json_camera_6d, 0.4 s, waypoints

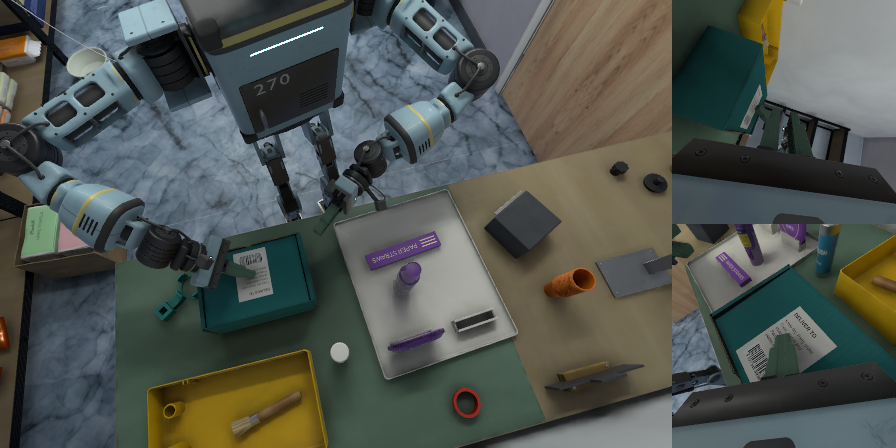R -208 121 830, 77 36 54, -18 92 -36, 0. L -37 11 796, -58 80 -17, -3 -24 -97, 12. Base. Camera 940, -3 -37 -93
{"right": {"position": [-0.208, 0.121, 0.830], "rotation": [0.618, -0.180, -0.765, -0.176, 0.917, -0.358], "gripper": 0.000}, "left": {"position": [-0.037, 0.011, 0.796], "rotation": [0.814, 0.557, -0.163, -0.034, -0.235, -0.971], "gripper": 0.012}, "base": [0.000, 0.000, 0.000]}

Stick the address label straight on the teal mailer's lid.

{"right": {"position": [-0.210, 0.117, 0.830], "rotation": [0.619, -0.181, -0.765, -0.175, 0.917, -0.359], "gripper": 0.000}, "left": {"position": [-0.037, 0.012, 0.796], "rotation": [0.814, 0.557, -0.166, -0.035, -0.238, -0.971], "gripper": 0.012}, "base": [0.000, 0.000, 0.000]}
